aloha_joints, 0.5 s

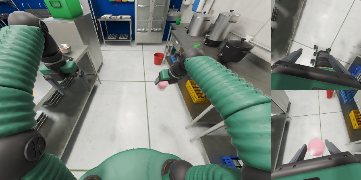R joints -5 -9 -12 102 2 56 -8, 490 -244 227, 50 0 -86, 0 -100 0, 74. L joints 3 13 -3 61 1 106 -6, 451 231 277, 0 0 -100, 0 -100 0, 110. Torso joints 475. Base. Head -9 48. Camera 111 -13 610, 66 -10 -75, -16 -99 0
[0.046, 0.223, -0.059, 1.067, 0.014, 1.853, -0.099, 1.00, -0.090, -0.153, -0.214, 1.780, 0.041, 0.985, -0.139, 0.67, 0.475, 0.000, 0.000, 0.000, -0.158, 0.839]

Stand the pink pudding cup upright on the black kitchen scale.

[0.046, 0.221, -0.059, 1.068, 0.014, 1.852, -0.100, 1.00, -0.090, -0.155, -0.214, 1.781, 0.041, 0.986, -0.139, 0.66, 0.475, 0.127, -0.001, 0.041, -0.158, 0.839]
